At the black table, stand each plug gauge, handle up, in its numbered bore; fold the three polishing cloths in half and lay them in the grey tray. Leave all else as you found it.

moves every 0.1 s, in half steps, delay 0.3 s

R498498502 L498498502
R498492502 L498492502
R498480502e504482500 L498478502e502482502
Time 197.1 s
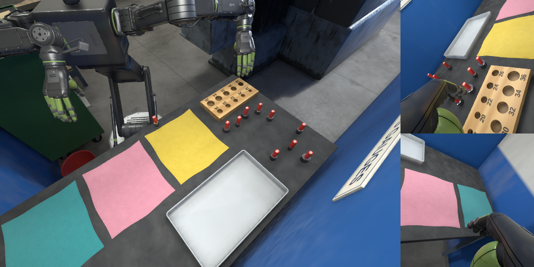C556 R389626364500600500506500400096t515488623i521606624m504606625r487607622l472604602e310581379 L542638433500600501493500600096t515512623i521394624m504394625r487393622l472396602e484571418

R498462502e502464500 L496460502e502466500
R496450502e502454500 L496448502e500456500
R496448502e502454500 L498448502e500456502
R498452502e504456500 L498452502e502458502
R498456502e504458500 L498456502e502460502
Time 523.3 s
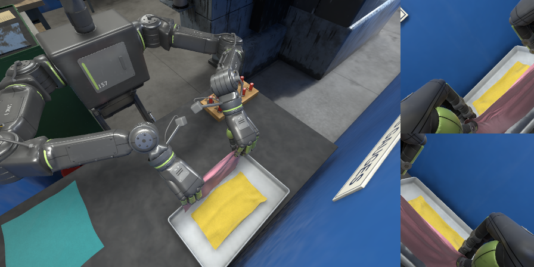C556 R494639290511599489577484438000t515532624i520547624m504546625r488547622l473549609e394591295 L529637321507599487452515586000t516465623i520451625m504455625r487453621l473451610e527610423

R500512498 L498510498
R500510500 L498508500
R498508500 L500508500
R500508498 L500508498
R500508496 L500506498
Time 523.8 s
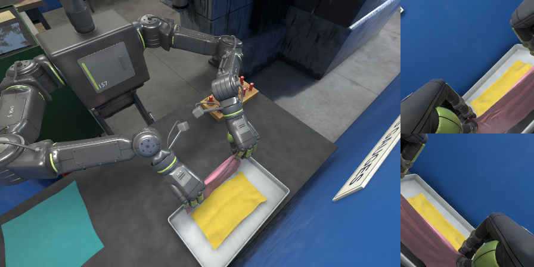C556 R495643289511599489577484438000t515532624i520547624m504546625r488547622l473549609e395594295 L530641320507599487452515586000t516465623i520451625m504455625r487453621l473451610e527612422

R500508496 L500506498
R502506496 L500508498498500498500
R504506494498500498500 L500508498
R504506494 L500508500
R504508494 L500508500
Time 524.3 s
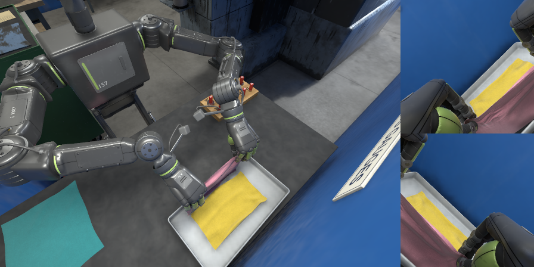C556 R496646288511599489577485438000t515532624i520547624m504546625r488547622l473549609e395595295 L530644320507599486452515586000t516465623i520451625m504455625r487453621l473451610e527613422

R504510494 L498508500
R506510492498500498500 L498510500498500498500
R506510490 L500512498
R506510490 L504512494498500500500
R508510488498500498500 L506510490498500500500
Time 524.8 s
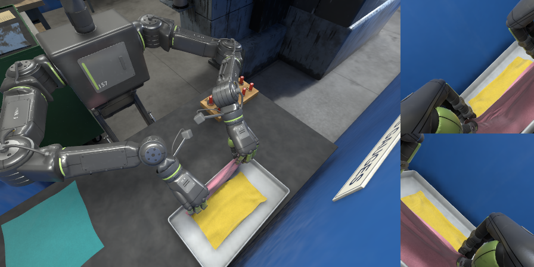C556 R498649286512599488577483438000t515532624i520547624m504546625r488547622l473549609e397597296 L531647319508599486452517586000t516465623i520451625m504455625r487453621l473451610e526615422

R508512488 L506512488498500498500
R508512486 L508514488
R508512486500500498500 L508514488
R510512486 L508514486498500498500
R510512486498500498500 L508514486e496502490
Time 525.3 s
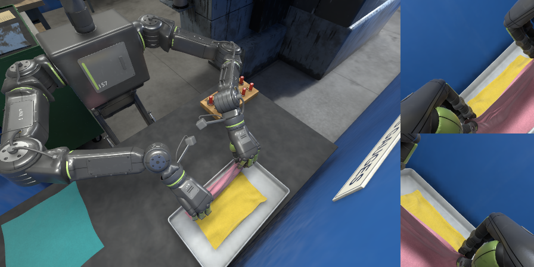C556 R501653283513598487577481438000t515532624i520547624m504546625r488547622l473549609e399599296 L533651317509598484452518586000t516465623i520451625m504455625r487453621l473451610e526617421

R508512488 L510512488498500500500
R508512488498500498500 L510512488498500500500
R508512486 L508514486498500498500
R510512486498500498500 L508514486498500498500
R508512488498500498500 L508514486
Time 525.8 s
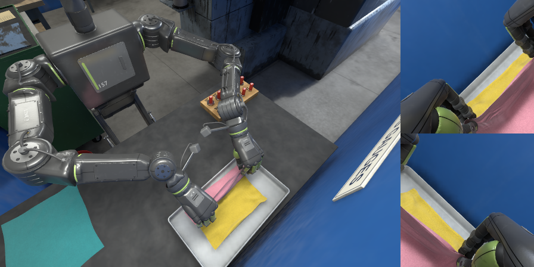C556 R504657279514598486576480439000t515532624i520547624m504546625r488547622l473549609e402602298 L536655313509598483452520586000t516465623i520451625m504455625r487453621l473451610e525618419

R508512488 L510514488498500498500
R508512486498500498500 L508512488
R510512486 L508514488498500500500
R508512486498500498500 L508514486498500500500
R508512488 L510512486498498498500
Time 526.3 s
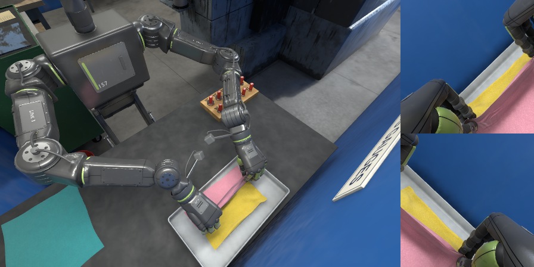C556 R508661275515598485576479439000t515532624i520547624m504546625r488547622l473549609e405605299 L540660309511598481453521585000t516465623i520451625m504455625r487453621l473451610e523620416

R508512488500500498500 L510512486
R510510486500500496500 L508514488498500498500
R510510486498500498500 L508514488
R508510490498500498500 L508512488498500500500
R506510490 L506510488
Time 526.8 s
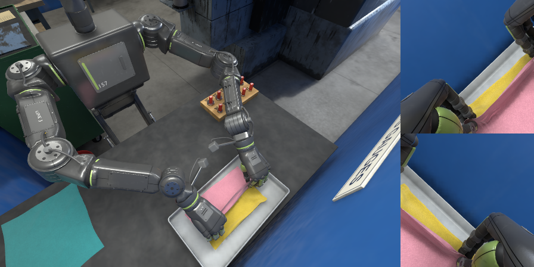C556 R511665271517597484576477439000t515532624i520547624m504546625r488547622l473549609e408608302 L543664305511597480452523585000t516465623i520451625m504455625r487453621l473451610e522622412

R506506490498500498500 L506508490498500498500
R506502490 L506504492
R504502492498500498500 L504502494498500498500
R504502494 L502500492
R502500494 L502500494498500500500
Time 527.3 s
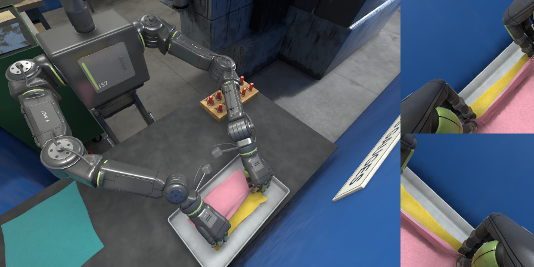C556 R514668267518597483576475440000t515532624i520547624m504546625r488547622l473549609e412611305 L546668302512597479453524585000t516465623i520451625m504455625r487453621l473451610e520624409

R500498496 L502498496
R500498498 L502500498
R500498500498500498500
R498498500
hold
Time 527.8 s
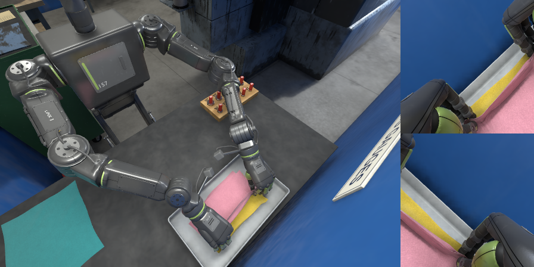C556 R516669266519597483575474440000t515532624i520547624m504546625r488547622l473549609e415612307 L547669300512597478453525584000t516465623i520451625m504455625r487453621l473451610e519624407

hold
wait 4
R494496502
hold
hold
R498498504
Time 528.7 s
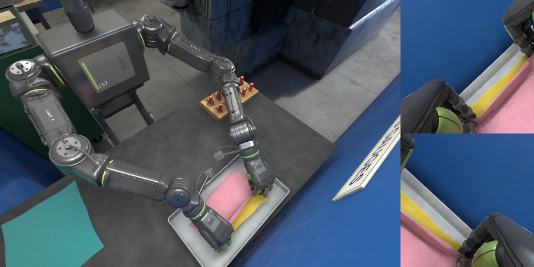C556 R516669265520596482575473440000t515532624i520547624m504546625r488547622l473549609e415613307 L547669300512597477453526584000t516465623i520451625m504455625r487453621l473451610e519624407

Rt502518494i500491496 L498498500r500499500
Rt502512496i501498499m500502499r499505500l499505500 Lt500491498i500503499m500497500r500494501l498495500
Rt501502499i501511502m500511501r500512500l498514501 Lt499502500i501490502m500490500r499487501l498486501
Rt500495500i501519501m500515501r499520500l499522501 Lt499509501i501482500m500478501r500484500l499478501
Rt500492501i500518501m500518501r500516500l500515500 Lt499511501i500482501m500482501r500482501l501486500
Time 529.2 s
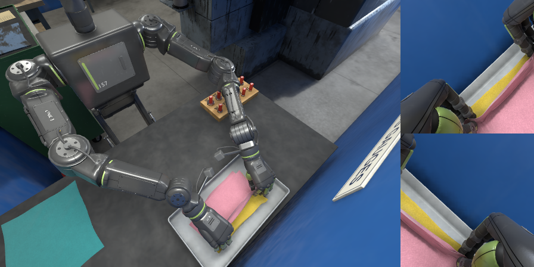C556 R516669265520596482575473440000t515532624i520547624m504547625r488547622l473549609e415612307 L548669300512597478453526584000t516465623i520451625m504455625r487453621l473451610e519624407

Ri500512500m500512500r501509500l501507499 Li500486499m500487500r501489500l501495499
Rr501503500l501502499 Li500494499m500494500l501497499
Rt500499500i500501500 Lt500501500
Rr500501500
hold
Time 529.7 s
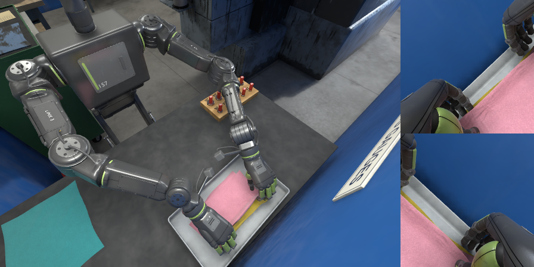C556 R516669265520596482575473440025t515527624i521567626m504567626r487567622l472569610e415613307 L548669299512597477453526584027t515475624i521432626m504433625r487431622l472432610e519624407

hold
L498496500
R496496500 L500496498
L500496496
R498494500 L502496494
R500492500 L502492494
R498490500 L502490496
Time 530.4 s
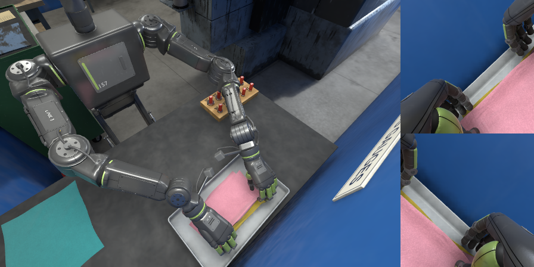C556 R516669265520596482575473440026t515526624i521568626m504568625r488568622l472570609e415612307 L548669299512597477453526584029t515475624i521431625m504431625r488431622l472429610e518624406

R496488500 L502488496
R496484500 L500482498
R496478502 L498476500
R496474502 L496474502
R496472504 L494472506
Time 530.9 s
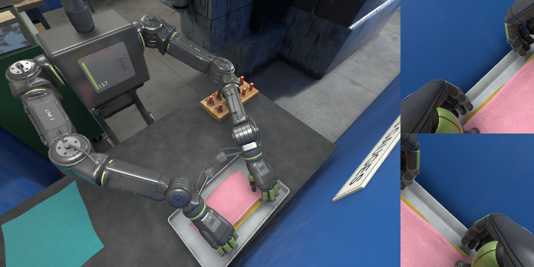C556 R517667265520596482575473440026t515526624i521568626m504568625r488568622l472570609e415612307 L549668297512597477453526584029t515475624i521431625m504431625r488431622l472429610e518623404

R496472506 L492472508
R494476504 L492476510e508484506
R494482504 L492482510e506488506
R494488502 L494488506
hold
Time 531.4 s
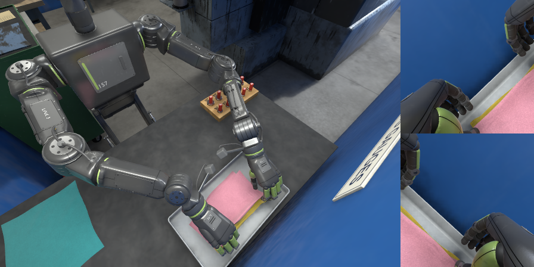C556 R517661265520596482575473440026t515526624i521568626m504568625r488568622l472570609e414608306 L549661298512597477453526584029t515475624i521431625m504431625r488431622l472429610e519621405

hold
hold
R496498504 L494496506
R494498506 L490494512
R492498508502500502500 L488492518
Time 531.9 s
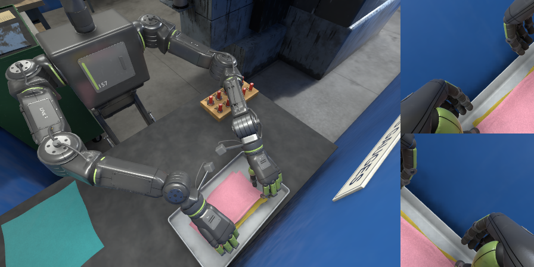C556 R516659265520596482575473440026t515526624i521568626m504568625r488568622l472570609e413607305 L548659299512597478453526584029t515475624i521431625m504431625r488431622l472429610e520619407

R490498508 L483492524502500500500
R486500510 L479490531504498502500
R484500512 L475486537504498502500
R482500513500500502500 L471484545504500502500
R482500517502500502500 L467482551506500502500
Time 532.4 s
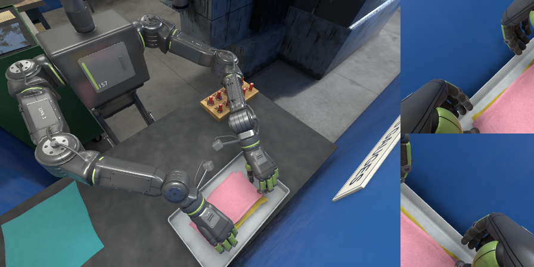C556 R515659267519597483575475440026t515526624i521568626m504568625r488568622l472570609e412607304 L545658303512597478453525585029t515475624i521431625m504431625r488431622l472429610e522620410

R482502517502500502500 L464482555506498502500
R482500515502500502500 L465484553506498504500e513486540
R480500515 L463486553506500504500
R480500515502500502500 L461486553506500502500
R482502515 L457490549506498502500
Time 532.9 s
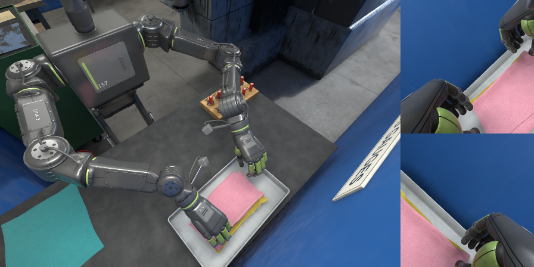C556 R511660271517597483576476439026t515526624i521568626m504568625r488568622l472570609e408606301 L537654317511598482451520585029t515475624i521431625m504431625r488431622l472429610e525619421

R484504514500500502500 L453494547506498504500
R484508514500500502500 L451496545506498504500
R484512514502500502500 L451498543506498504500
R486514512502500504500 L451498543506500502500
R488514510 L451498543506500502500
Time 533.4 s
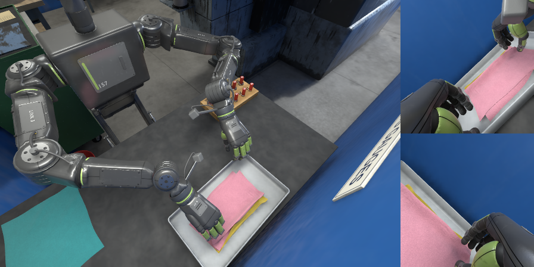C556 R506661274516597484576478439026t515526624i521568626m504568625r488568622l472570609e404605299 L526652331508599487449515585029t515475624i521431625m504431625r488431622l472429610e527617431

R492516510502500502500 L451498543506498504500e502492512
R492520506 L453498541506498504500
R494518504 L457498537506500502500
R494514504500500502500 L463498531506500502500
R496510502 L471498525
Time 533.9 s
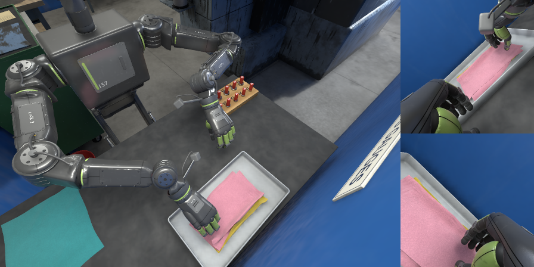C556 R504666277513598486577481439026t515526624i521568626m504568625r488568622l472570609e403607298 L513652342505600492447510584029t515475624i521431625m504431625r488431622l472429610e528616437

R498508502 L477498519
R498504502502500500500 L484498514502500500500
R496502502 L488498508
hold
hold
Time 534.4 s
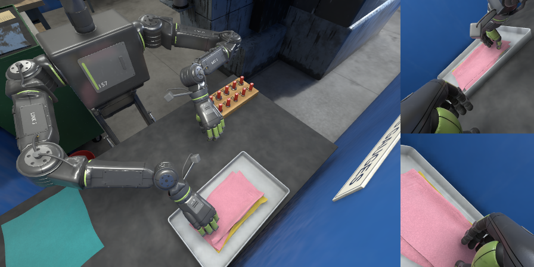C556 R503670278512598486577482439026t515526624i521568626m504568625r488568622l472570609e403609299 L505652350504600495447506585029t515475624i521431625m504431625r488431622l472429610e528616439

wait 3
R498498500
hold
R498500502
hold
R498500500
hold
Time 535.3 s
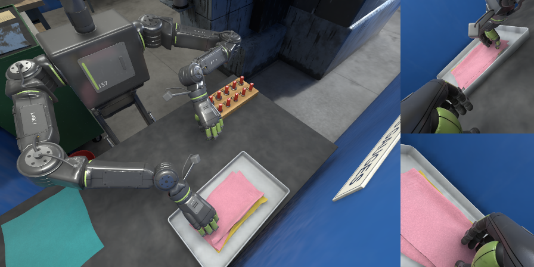C556 R503670278512598486577482439026t515526624i521568626m504568625r488568622l472570609e403609299 L504652350504600496447506585029t515475624i521431625m504431625r488431622l472429610e528616439

hold
hold
R496500500
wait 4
R496498498
R494498498
R492500496
R492500496
R492498496
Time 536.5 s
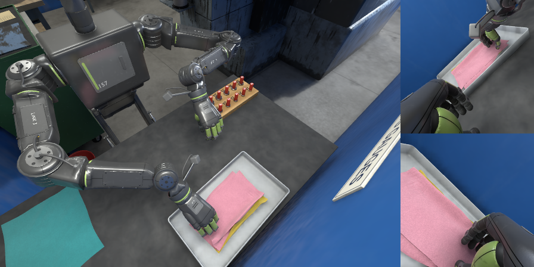C556 R503670277512598486577482439026t515526624i521568626m504568625r488568622l472570609e403609299 L504652350504600496447506585029t515475624i521431625m504431625r488431622l472429610e528616439

R492498496
R492498496t499499501
R492500498
hold
hold
